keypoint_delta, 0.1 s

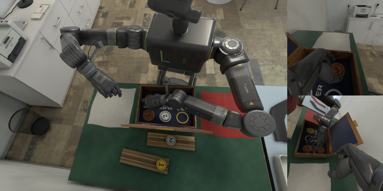R -207 584 314, 0 100 0, 80 0 -60, 39, tips 15 9 124, 15 84 125, 6 44 74, -10 40 66, -21 39 60. L -53 784 364, -18 82 55, 95 -1 31, 38, tips 16 -10 125, 15 -83 125, 6 -43 69, -10 -41 60, -22 -40 54. Base. Camera 835, -10 89 43, 99 11 0

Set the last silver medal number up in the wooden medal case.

R500500500496500503504500498t500500500m500500500r500500500l501500499 L504460498505500502497500499t500501500i500500500m500499505r500500501l501500504 B500500500
